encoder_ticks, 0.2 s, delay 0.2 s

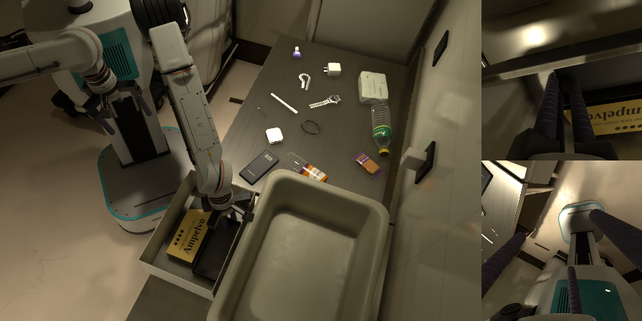R joints 123 32 89 131 95 89 -144, 331 21 242, 0 17 -98, 57 -81 -14, 116. L joints 134 -11 -1 94 16 -41 59, 655 197 27, 8 9 -99, 71 -70 0, 20. Torso joints 661. Camera 1053 69 1001, -50 21 -84, 39 92 0
3451,2414,3066,3537,3128,3065,413,116,3572,1920,2035,3117,2230,1582,2724,20,661

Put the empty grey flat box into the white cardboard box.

3452,2414,3066,3538,3128,3065,414,116,3619,1921,2041,3128,2240,1541,2736,20,661
